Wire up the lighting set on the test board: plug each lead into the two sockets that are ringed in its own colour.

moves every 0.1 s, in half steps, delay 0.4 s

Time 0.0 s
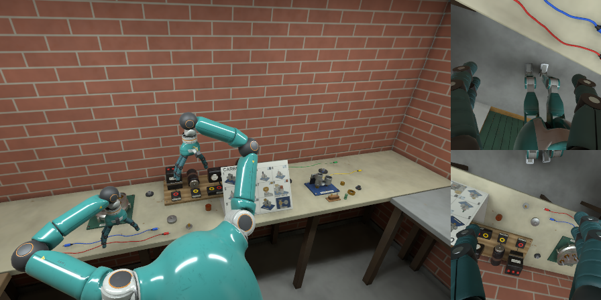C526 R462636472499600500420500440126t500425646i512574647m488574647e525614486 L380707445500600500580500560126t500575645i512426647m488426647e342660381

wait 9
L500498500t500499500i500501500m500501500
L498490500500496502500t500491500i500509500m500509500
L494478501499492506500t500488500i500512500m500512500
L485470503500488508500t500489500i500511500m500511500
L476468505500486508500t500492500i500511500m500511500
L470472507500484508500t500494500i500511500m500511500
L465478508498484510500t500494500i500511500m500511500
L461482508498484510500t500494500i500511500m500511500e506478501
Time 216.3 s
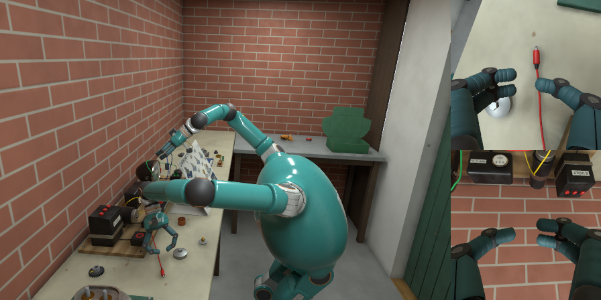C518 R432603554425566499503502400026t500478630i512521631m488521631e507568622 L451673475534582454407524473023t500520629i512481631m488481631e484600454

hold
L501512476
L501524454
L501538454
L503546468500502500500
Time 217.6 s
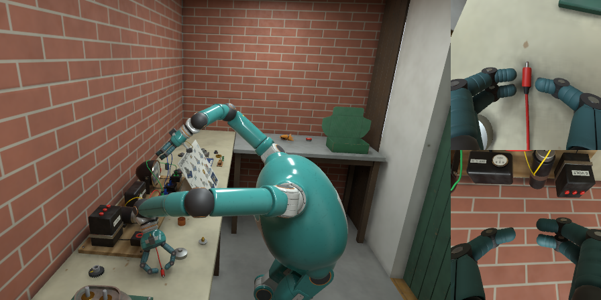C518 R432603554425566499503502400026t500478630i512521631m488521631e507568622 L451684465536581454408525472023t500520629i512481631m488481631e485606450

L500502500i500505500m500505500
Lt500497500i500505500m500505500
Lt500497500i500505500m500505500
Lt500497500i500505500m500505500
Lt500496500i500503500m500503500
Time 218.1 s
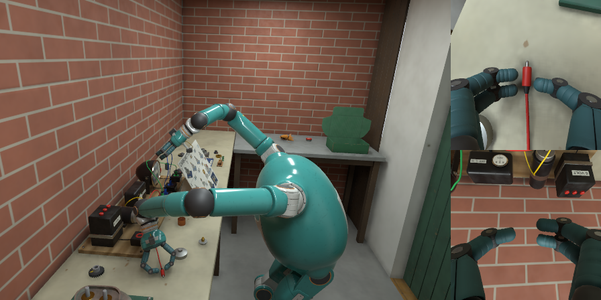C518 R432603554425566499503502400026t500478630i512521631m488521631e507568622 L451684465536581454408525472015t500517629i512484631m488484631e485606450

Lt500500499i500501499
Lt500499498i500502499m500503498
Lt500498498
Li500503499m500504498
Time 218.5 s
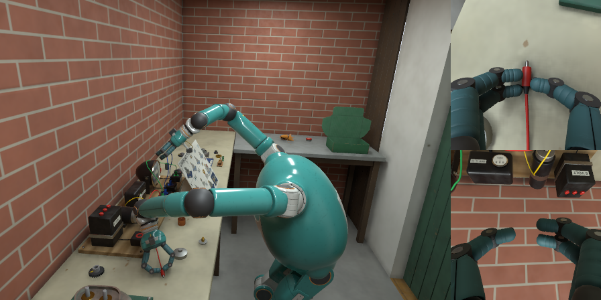C518 R432604554425566499503502400026t500478630i512521631m488521631e507568622 L451684465536581454408525472007t500514630i512489631m488489631e485606450

L500502500t500497499
L500506500
hold
Lt500497499m500505498
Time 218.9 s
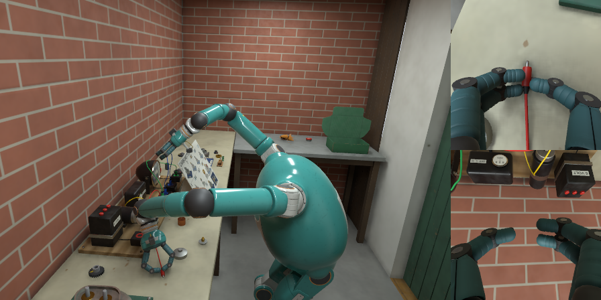C518 R432604554425566499503502400026t500478630i512521631m488521631e507568622 L451684465536581454408525472006t500513629i512492630m488489631e485606450

hold
hold
hold
hold
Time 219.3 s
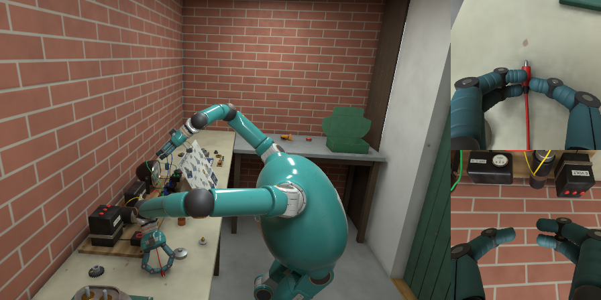C518 R432603554425566499503502400026t500478630i512521631m488521631e507568622 L451685465536581454408525472004t500513629i512494629m488489631e484607450

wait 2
L500494500
L500486500
L500478500
L502476500
L500472500
L500472500
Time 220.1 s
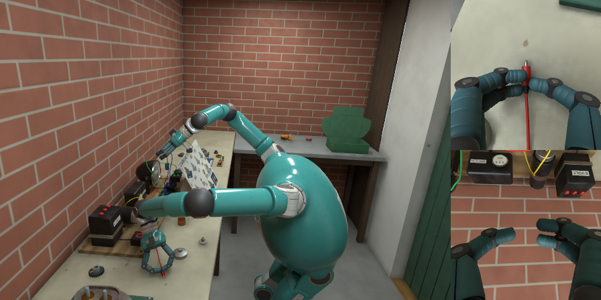C518 R432604554425566499503502400026t500478630i512521631m488521631e506568622 L451683465536581454408525472004t500513630i512494629m488490631e485606450

L500482500
Lt500498499
hold
hold
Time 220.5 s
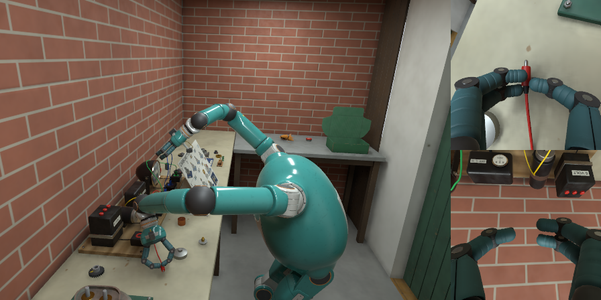C518 R432603554425566499503502400026t500478630i512521631m488521631e507568622 L451678465536581454407525472004t500513630i512494629m488490631e486603449

R504492502 L500484500508500503500
R511484505 L500466500519500506500
R521476506 L498450500527500511500
R529476509 L496444504533500513500
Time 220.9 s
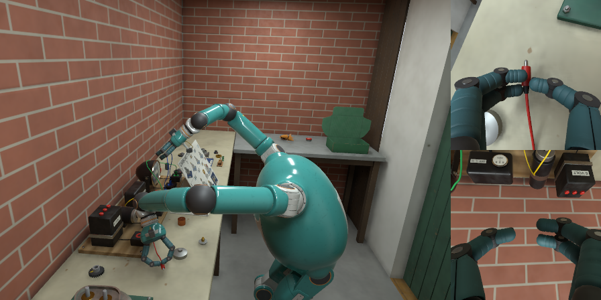C518 R432604554425566499503502400026t500478630i512521631m488521631e507568622 L451677465536581454408525472004t500513630i512494629m488490631e486603449

R531480511 L491442511535498512500
R532484513 L490444515535498512500e535476466
R532484513 L484446522535500512500
R533482513 L483450526535500512500
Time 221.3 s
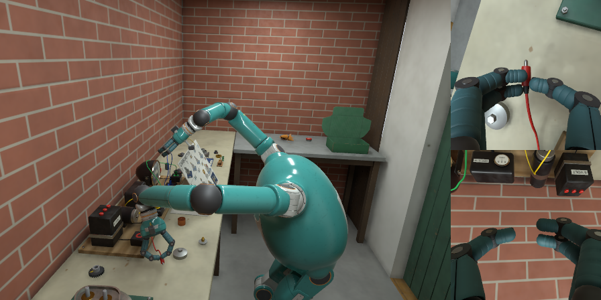C518 R436599555425566499503502400026t500478630i512521631m488521631e509566624 L450668466530591470406524476004t500513630i512494629m488490631e492598441

R534486515 L479458530535500512500
R533486513 L475460535536500514500
R533486513e508504521 L474468537535500512500
R535486512e506506517 L472474539535498512500
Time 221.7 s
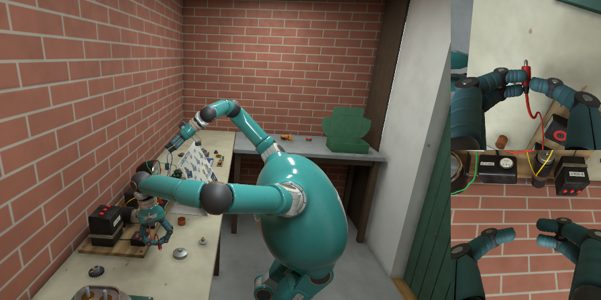C518 R443596558425566499503502400026t500478630i512521631m488521631e513563627 L447656471522597496404521482004t500513630i512494629m488490631e498594435

R534488515e510502517 L468482542535498512500
R533486513e508502517 L468484544536500514500
R533486513e502506516 L469492546536500514500
R532486513e505504514 L467498546536500514500
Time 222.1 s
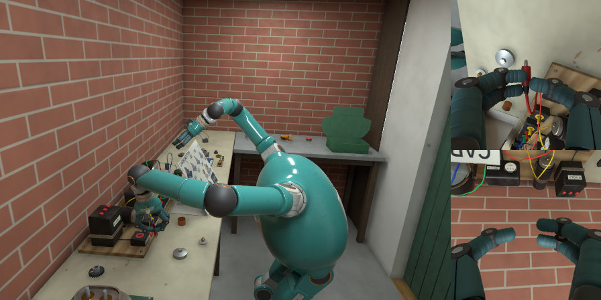C518 R450593561425566499503501400026t500478630i512521631m488521631e515563632 L441649480513597522402516486004t500513630i512494629m488490631e500595432

R525490511 L464506544535500512500
R517492508 L464514542535498512500
R510494503 L464518542536498514500
L466528540536500514500
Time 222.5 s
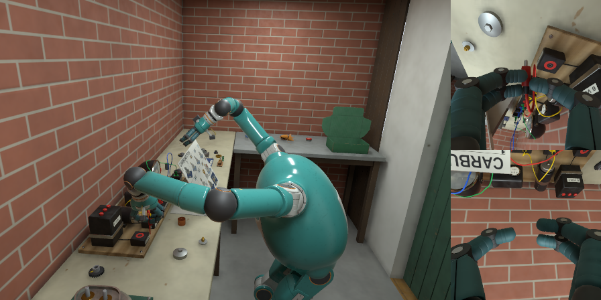C518 R457590563425566499503501400026t500478630i512521631m488521631e516564634 L435647489505590544401511489004t500513630i512494629m488490631e500597431

L467536532536500514500
L470542523535498512500
L479538514527500511500
L489530507519500508500
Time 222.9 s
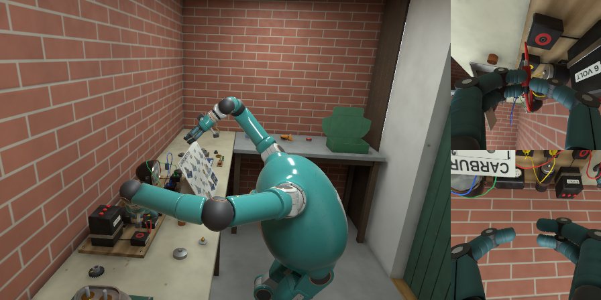C518 R460589564425566499503501400026t500478630i512521631m488521631e518564636 L427651500496573568400503491004t500513630i512494629m488490631e498606430

L496514502511500505500
hold
L500500500
hold
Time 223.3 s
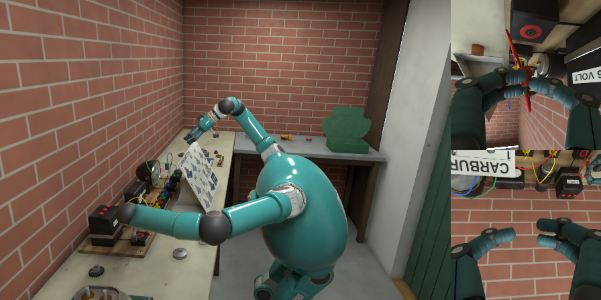C518 R460589564425566499503501400026t500478630i512521631m488521631e518564636 L422658504491557582400497491004t500513630i512494629m488490631e497616429

hold
hold
R500498500
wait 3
L498518498
